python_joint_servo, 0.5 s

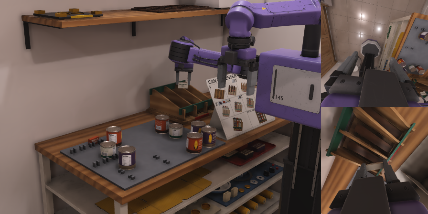R joints 105 41 -97 105 107 -85 15, -30 -705 1080, -16 -17 -97, -68 73 -2, 49. L joints 152 -8 38 68 21 -103 71, 489 -17 1288, 0 0 -100, 0 -100 0, 94. Torso joints 839. Base. Camera 1445 635 1599, -66 -68 -31, -72 70 1
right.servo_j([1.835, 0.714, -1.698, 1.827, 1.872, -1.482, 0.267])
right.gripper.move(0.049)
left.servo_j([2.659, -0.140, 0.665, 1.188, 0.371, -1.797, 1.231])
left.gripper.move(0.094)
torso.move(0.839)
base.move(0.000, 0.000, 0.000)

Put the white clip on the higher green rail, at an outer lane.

right.servo_j([1.949, 1.213, -1.837, 1.308, 2.150, -1.533, -0.341])
right.gripper.move(0.039)
left.servo_j([2.659, -0.140, 0.665, 1.189, 0.370, -1.796, 1.231])
